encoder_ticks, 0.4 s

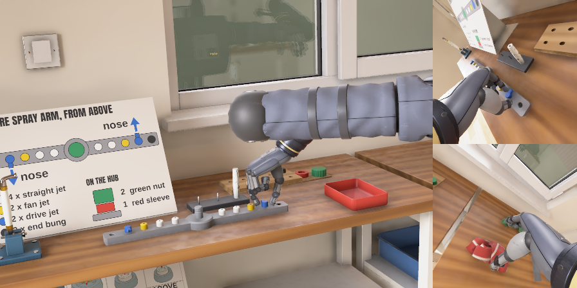R joints 87 40 -62 108 -118 98 -122, 559 -155 1052, 0 0 -100, 100 0 0, 96, tips 15 -12 123, 21 106 124, 4 106 125, -13 107 122, -28 104 102. L joints 84 67 -98 106 50 -94 116, 507 437 833, 0 1 -100, -29 -96 0, 10, tips 15 -29 124, 15 -65 125, 7 -44 67, -10 -40 61, -22 -39 55. Torso joints 615. Base. Camera -806 761 1314, 96 -16 -24, -18 -98 -6
3040,2502,1341,3275,703,3168,664,96,15,-12,123,21,106,124,4,106,125,-13,107,122,-28,104,102,3004,2805,930,3251,2618,984,3363,10,15,-29,124,15,-65,125,7,-44,67,-10,-40,61,-22,-39,55,615,0,0,2048

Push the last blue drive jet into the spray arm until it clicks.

3040,2502,1340,3274,702,3167,664,96,15,-12,123,21,106,124,4,106,125,-13,107,122,-28,104,102,3018,2810,943,3259,2628,965,3350,11,15,-28,124,15,-65,125,6,-44,74,-10,-40,64,-22,-40,58,615,0,0,2048
